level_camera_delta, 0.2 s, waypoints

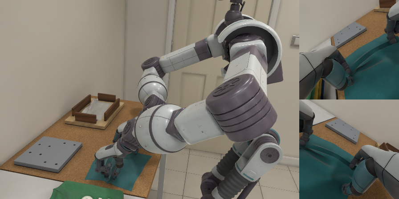R -67 677 1091, -1 100 -5, -97 0 24, 39, tips 21 17 153, 22 98 154, 9 54 93. L -119 678 900, 2 100 5, 97 -1 -24, 2, tips 22 -41 152, 24 -73 154, 9 -54 91. Base. Camera 697, 2 36 93, 100 -6 0

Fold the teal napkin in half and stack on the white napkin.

R499504500500500499502t500500500i499502500m500500500 L499503500500500500503t500501500i499496501m500500499
